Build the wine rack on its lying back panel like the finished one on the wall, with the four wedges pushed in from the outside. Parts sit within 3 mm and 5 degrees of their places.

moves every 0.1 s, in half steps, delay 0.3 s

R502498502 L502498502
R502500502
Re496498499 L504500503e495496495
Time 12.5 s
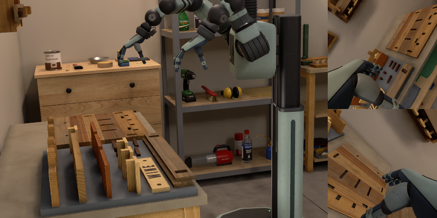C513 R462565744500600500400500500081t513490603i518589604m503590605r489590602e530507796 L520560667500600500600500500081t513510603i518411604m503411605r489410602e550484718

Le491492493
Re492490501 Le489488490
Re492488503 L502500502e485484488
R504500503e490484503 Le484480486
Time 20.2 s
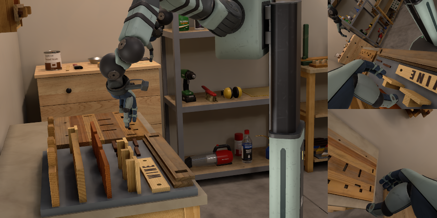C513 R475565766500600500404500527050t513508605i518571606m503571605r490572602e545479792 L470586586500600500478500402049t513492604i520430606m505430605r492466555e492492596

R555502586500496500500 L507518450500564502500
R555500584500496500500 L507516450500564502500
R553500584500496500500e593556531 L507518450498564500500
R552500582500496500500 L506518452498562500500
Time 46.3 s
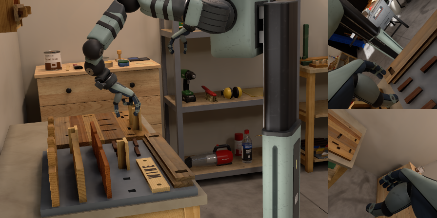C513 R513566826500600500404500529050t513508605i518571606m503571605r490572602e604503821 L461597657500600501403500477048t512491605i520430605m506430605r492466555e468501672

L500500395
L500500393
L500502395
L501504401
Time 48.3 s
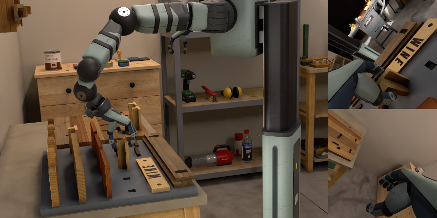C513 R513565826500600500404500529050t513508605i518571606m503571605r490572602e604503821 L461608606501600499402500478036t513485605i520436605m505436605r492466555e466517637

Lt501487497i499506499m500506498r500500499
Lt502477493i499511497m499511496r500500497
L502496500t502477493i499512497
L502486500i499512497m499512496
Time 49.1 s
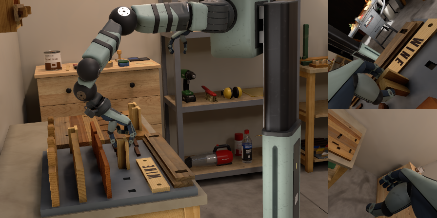C513 R513565826500600500404500529050t513508605i518571606m503571605r490572602e604503821 L461606606500600499402500478027t513480604i520441605m505441605r492466552e466515638

L500420500t500490498i499506499r500500498e509432505
L502408500t500492499i500504499m500505499r500500498e516418502
L504406499r500499498
L504418501m500504499
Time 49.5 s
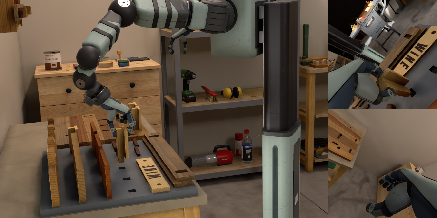C513 R513565826500600500404500529050t513508605i518571606m503571605r490572602e604503821 L461594606500600499402500478027t513481604i520441605m505441605r492466550e467504640

L502438500500500498500t501492498
L500466500t501493499i499503500m500503499r500499500
L502490498t501494499
Lr500500501
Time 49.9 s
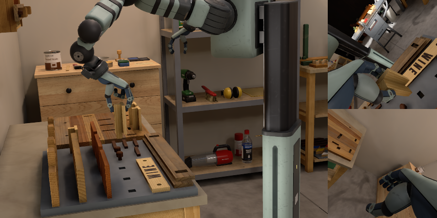C513 R513565826500600500404500529050t513508605i518571606m503571605r490572602e604503821 L461577607500600499402500478028t512482605i520441605m506441606r492465548e470493641

Lt500494499i500503499
Lt500495499r500500502 B501500499
Li500502499r500500502 B507497492
Lt500494499 B518492480
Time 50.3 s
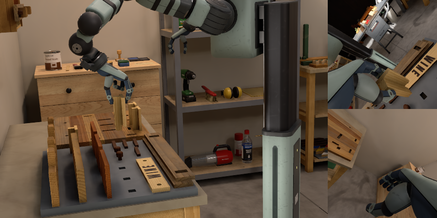C513 R513565826500600500404500529050t513508605i518571606m503571605r490572602e604503821 L461573606501600499402501478029t513482605i520441606m506441606r492464548e471490641

Lt500491498i499504499m499504498 B529487467
L494498511t501489498i499505499m499505498r500500499 B538483457
Lt501488497i499506499m500506498r500500498 B544481451
Lt501486497 B546480449
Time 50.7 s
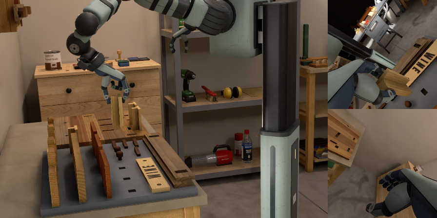C513 R515564829500600501405500532050t513508605i518571606m503571605r490572602e605503823 L457573611501600500402501481029t513482605i520441605m506441606r492465550e467490646

Li500507499m500507498r500499498 B542481453
B535484460
Lt501487497m499506498 B525489470
Lt500488498i499505499 B514494483
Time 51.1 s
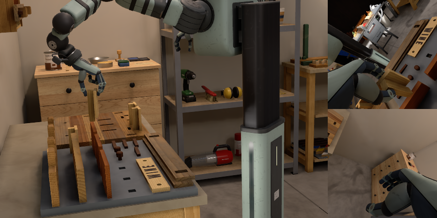C513 R521566855500600500411500545050t513508605i518571606m503571605r490572602e610503833 L432573648501600499400501495028t513481604i520441605m506441605r492465549e449490678

Lt500490498m500505499
hold
Lt501491498i500504499m500504499
Lt501492499
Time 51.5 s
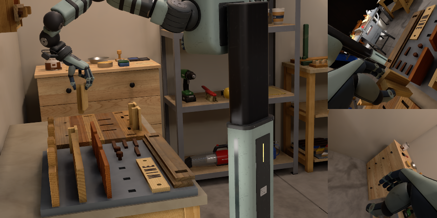C513 R529566870500600499415500553050t513508605i518571606m503571605r490572602e616504839 L421573672501600499400501505028t513482604i520442606m505441605r492464547e440490701

Li500503499
Lt501493499
Lr500501501
Lm500503499
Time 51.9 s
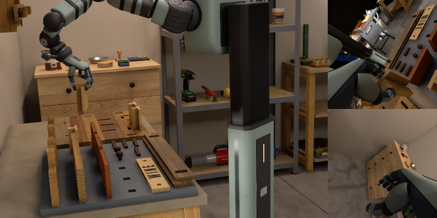C513 R529565868500600500415500553050t513508605i518571606m503571605r490572602e616504840 L422573670501600499400501504028t513482604i520441605m505441605r492464547e440490700

Lt500492498m500504499
Lt500491498i499504499
L508500515
L519502541500496500500t500489498i499505499m500505498r500499499e510484532
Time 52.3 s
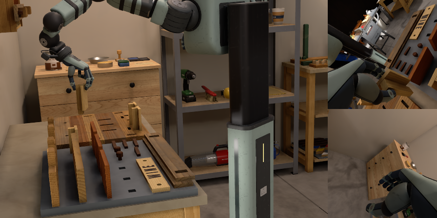C513 R529566869500600500415500553050t513508605i518571606m503571605r490572602e616504840 L421573671501600499400501504028t513482605i520441605m505441605r492465548e440490701

L529504567500494500500t501488498i500506499m500506498e516478549
L537506584500492500500e520480561
L540506592500492500500e522484563
L540506592500492500500i499505499e524484558
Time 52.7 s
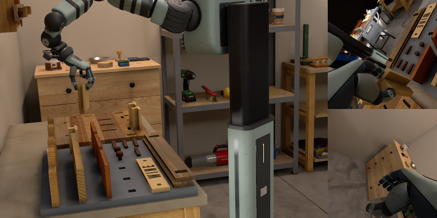C513 R529565869500600500415500553050t513508605i518571606m503571605r490572602e615503840 L423574675501600499400501503028t513482604i520441605m506441605r492464548e441488704

L540508592500492500500t501490498m499505499e527484552
L540508592500492500500t501491498i499504499m499504499
L540508592500492500500t501492498
L540508592500492498500
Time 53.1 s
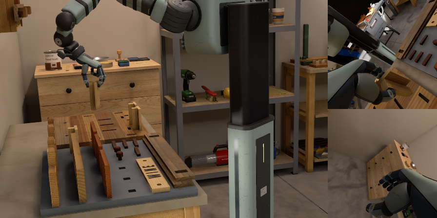C513 R529566869500600500415500553050t513508605i518571606m503571605r490572602e616504840 L431576697500600499400500497028t513482605i520442605m506441605r492464547e448484721

L540506592500492498500
L538506590502492500500t500489498i500505499m500505498
L538508590502492500500t500487498i500506499m500506498
L538508590500492500500t501486497
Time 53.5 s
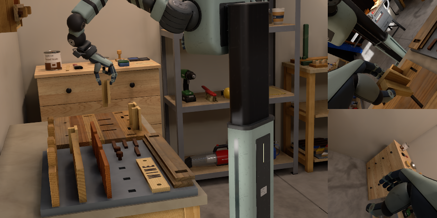C513 R529565869500600500415500553050t513508605i518571606m503571605r490572602e616504840 L439577715501600498400500491028t513482604i520441605m505441605r492464547e452482728

L538508592500490500500
L538508592502490500500t501488498
L535518583502492500500t501490498i499505499m500505499
L529536569502494500500t500491498
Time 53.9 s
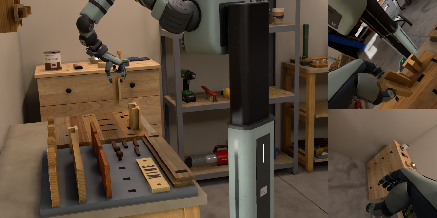C513 R529566869500600500415500553050t513508605i518571606m503571605r490572602e616504840 L447579736500600498401500485028t513482605i520442605m505442605r492464547e458480735

L520554547t500492498i499504499m500504499
L511566522500498500500
L503568504t501493499
L500564498t501491498
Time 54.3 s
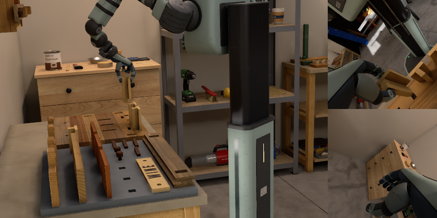C513 R529566869500600500415500553050t513508605i518571606m503571605r490572602e616504840 L454584755500600499402500479028t513482605i520441605m506441606r492464547e461483742

L500544498502500500500t501489498i500505499m499505498
L501518496t501488498
L501502496
Lm500505498
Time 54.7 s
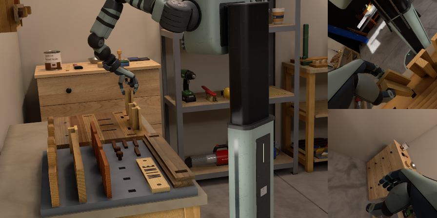C513 R529566869500600500415500553050t513508605i518571606m503571605r490572602e616504840 L455599759500600498402500478028t513482604i520442605m506441606r492464547e458494745

Li499505499
hold
Lt501490498m500505499
L497498496
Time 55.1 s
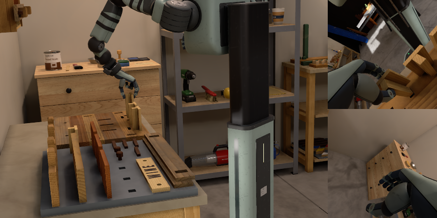C513 R529566869500600500415500553050t513508605i518571606m503571605r490572602e616504840 L456602759500600499402500479028t513482604i520442605m505442605r492464547e457496745

hold
hold
L501500496t500491498i500504499
Lm500504498
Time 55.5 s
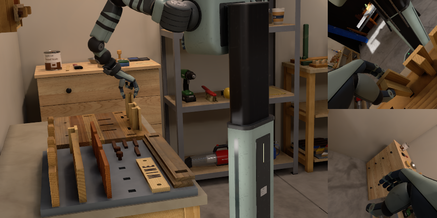C513 R529566869500600500415500553050t513508605i518571606m503571605r490572602e616504840 L455601759500600499402500479028t513482604i520441605m505441605r492464547e457496745

hold
L503502496504500499500
L503506496508502499500t501489498i499505499m500505499
L501510496t501487497i499506498m500506498
L500512498t501486497m499507498
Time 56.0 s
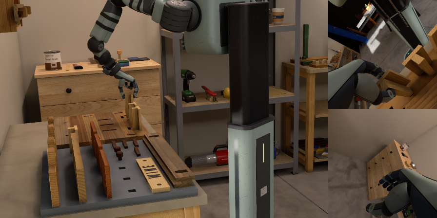C513 R529566869500600500415500553050t513508605i518571606m503571605r490572602e616504840 L455602758500600499402500479028t512482604i520441605m506441605r492464547e457496745

L500514498i499506499
L500516498
L500520498t502485497i499507499m500507498
L500522498t501486497
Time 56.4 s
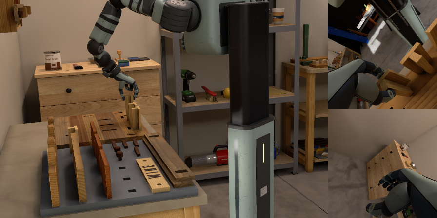C513 R529566869500600500415500553050t513508605i518571606m503571605r490572602e616504840 L455604759501600502402501479028t512482604i520442605m505441605r492464547e455499745

L501514496t501487497
L501504496t501488497i500506498m500506498
Lt501489498i500506499
Li500505499m500505499
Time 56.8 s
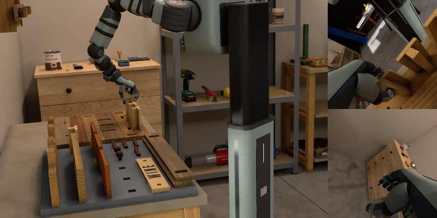C513 R529566869500600500415500553050t513508605i518571606m503571605r490572602e616504840 L455608759501600502402501479027t513481604i519441605m505442605r492464547e455502745

Lt501491498i500504499m500504499
L501500496t500497500i500501500m500501500
L501498496t500501500i499500500m500499500
Li500499500
Lm500499500
Lt500501500i500499500m500499500
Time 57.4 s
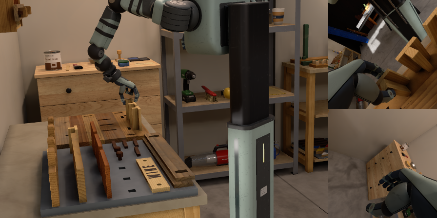C513 R529566869500600500415500553050t513508605i518571606m503571605r490572602e616504840 L455608759501600503402501479029t513483604i520441605m505441605r492464547e455502745

L501494496t500503500i500497500m500497500
L501474496t500507500i500493500m500493500r500501502
L497454490t500507500i500492500m500491500r500502505
L487454460i500493500r500502506
L473464430r500501505
L466480411r500500503
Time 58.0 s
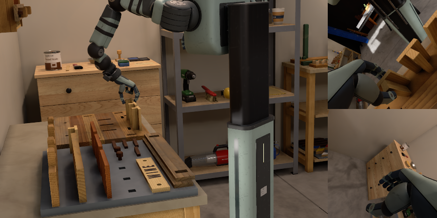C513 R529566869500600500415500553050t513508605i518571606m503571605r490572602e616504840 L455606758501600502402501479037t513486605i520437605m506437605r492464548e455500745

L462490404r500500502
L463496402
L464500404498500500500
L464502404
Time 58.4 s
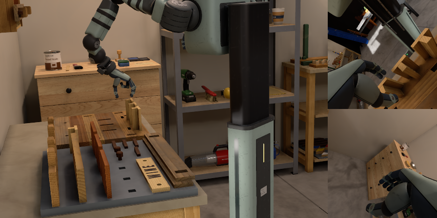C513 R529565869500600500415500553050t513508605i518571606m503571605r490572602e616504840 L449598743501600503402501479048t513491604i520430605m506430605r492466554e452493737

L464500404
L464500404
L462500404498500502500
L462500404
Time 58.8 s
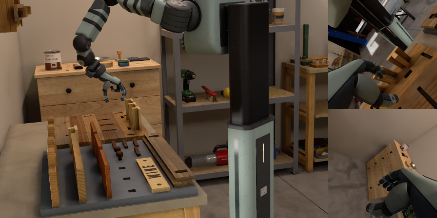C513 R529566869500600500415500553050t513508605i518571606m503571605r490572602e616504840 L441598722501600502402501479049t513491604i520430605m506430605r492466555e445496728

L464500406
L464500406
L464500404
L464500404500498502500
